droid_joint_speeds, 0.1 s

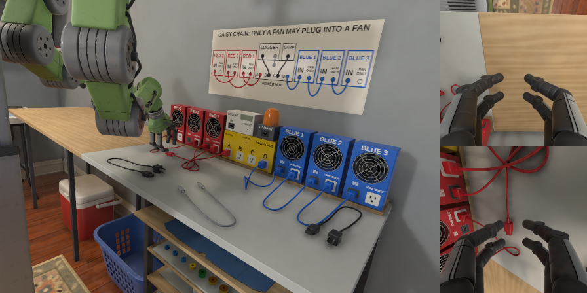R joints -45 -12 41 76 137 95 8, 467 109 63, 47 14 -87, -87 -12 -48, 30, tips 18 -23 146, 18 23 147, -18 23 147, -18 -23 146. L joints 44 -28 82 59 129 141 -8, 369 457 152, 9 0 -100, 0 100 0, 34, tips 18 25 146, 18 -25 146, -18 -25 147, -18 25 146. Torso joints 762. Base. Camera -167 -702 344, 74 62 -26, 65 -75 9

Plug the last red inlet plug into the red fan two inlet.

[0.36, 0.58, 0.29, -0.73, -0.02, 1.32, -0.69, 0.76, 0.000, 0.000, 0.000, 0.000, 0.000, 0.000, 0.000, 0.000, 0.000, 0.000, 0.000, 0.000, 0.00, 0.00, 0.00, 0.00, 0.00, 0.00, 0.00, 0.73, 0.000, 0.000, 0.000, 0.000, 0.000, 0.000, 0.000, 0.000, 0.000, 0.000, 0.000, 0.000, 0.000, 0.000, 0.000, 0.00]
